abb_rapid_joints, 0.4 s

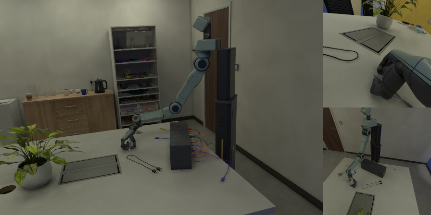R joints -24 27 53 40 -60 -38, 565 384 749, -29 22 -93, 57 82 1, 12, tips 22 34 129, 23 79 131, 8 53 89, -13 48 80. Torso joints 682. Base. Camera -530 1866 1574, 45 -85 -26, -89 -45 -5
MoveAbsJ [-24.3,26.6,53.4,40.2,-60.2,-37.9], vmax, fine, tool0;
g_MoveTo 12.1;
Set_thumb [22.1,34.4,129.2];
Set_index [23.3,78.5,130.7];
Set_middle [7.9,52.7,89.3];
Set_ring [-13.3,48.3,79.5];
Set_torso [682.1];
Set_base [0.0,0.0,0.0];

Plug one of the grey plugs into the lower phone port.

MoveAbsJ [-24.3,26.7,52.8,40.4,-59.9,-38.2], vmax, fine, tool0;
g_MoveTo 4.0;
Set_thumb [22.1,39.4,129.2];
Set_index [24.6,71.6,130.8];
Set_middle [7.8,52.9,89.6];
Set_ring [-13.3,48.1,79.0];
Set_base [-0.1,0.0,0.0];
